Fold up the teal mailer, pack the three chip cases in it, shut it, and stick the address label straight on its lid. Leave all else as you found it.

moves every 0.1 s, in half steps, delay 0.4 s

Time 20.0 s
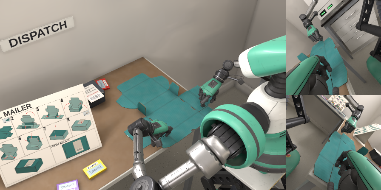C543 R586777526490599491425486436026t517518606i516575608m506543574r490540566l478539560e683709531 L526777468510599509425513436026t516482607i516425608m506456574r490459566l479461560e506716372

R500502500 L500502500
R498514497 L502516503
R494526495 L505528506
R490522493 L507522510
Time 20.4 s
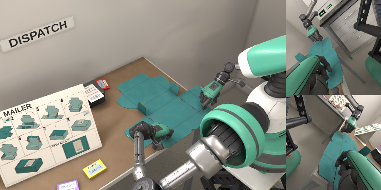C543 R586778526489599491425486436026t517518606i516575608m506543574r490540566l478539560e684709530 L526778468510599509425514436026t516482607i516425608m506456574r490459566l479461560e507716370

R487510492 L510510510
R488504491504500495500t499500500 L514506509497500502500
R490504490506500491500e486498508 L512506509493500508500
R492502493509500488500 L508502507490500510500
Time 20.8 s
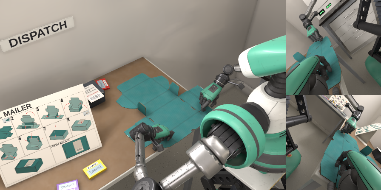C543 R585781525489599491425486436026t517518606i516575608m506543574r490540566l478539560e683710530 L526781469510599509425514436026t516482607i516425608m506456574r490459566l479461560e508718371

R494498495511500487500 L506496505489500513500
R495492494514500485500t500502500 L508490504486500515500t499498500
R495484494514500482500 L509482506486500518500t499497499
R490470490507500492500t500503499 L512468509495500506500
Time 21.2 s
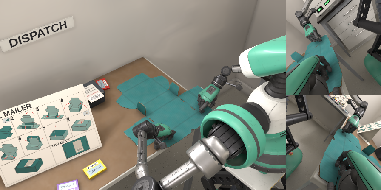C543 R584782523493600494424490435027t516517607i516575607m506543574r490540566l478539560e681711530 L528782470507600506424509435027t516482607i516425608m506456574r490459566l479461560e508719374

R485458486496500505500t499504498 L514456512505500494500t499496498
R477452479488500514500 L523452518512500486500
R470454472486500518500t499506497 L529454523515500484500t499494497
R462462466484498519500t498507496 L538464529514502482500
